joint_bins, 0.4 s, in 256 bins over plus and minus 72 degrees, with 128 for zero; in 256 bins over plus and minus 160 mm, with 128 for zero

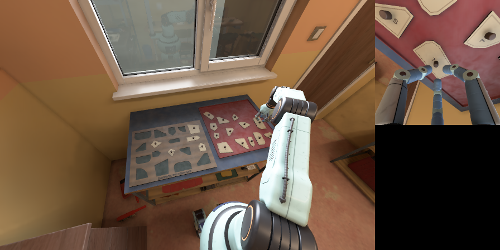R joints 41 67 46 4 54 -64, 525 -479 54, 9 -11 -99, 92 38 4, 26, tips 0 -21 146, 18 11 146, -18 11 146. Torso joints 289. Base. Head -13 52. Camera 45 193 754, 61 -14 -78, -22 -98 0

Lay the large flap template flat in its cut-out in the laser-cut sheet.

128 129 129 128 127 128 47 128 128 128 128 128 128 128 128 128 128 128 128 128 128 128
